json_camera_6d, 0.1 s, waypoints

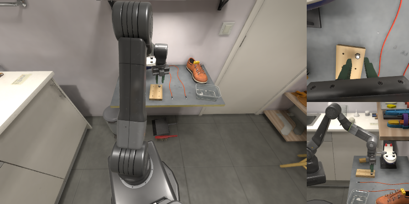R 46 -148 847, -1 66 75, 99 -13 12, 31. Camera 608, 0 -66 -75
{"arm": {"position": [0.046, -0.148, 0.847], "rotation": [-0.172, -0.739, 0.651, 0.985, -0.125, 0.117], "gripper": 0.031}}

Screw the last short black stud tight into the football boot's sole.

{"arm": {"position": [0.047, -0.148, 0.846], "rotation": [-0.158, -0.741, 0.653, 0.987, -0.115, 0.108], "gripper": 0.031}}
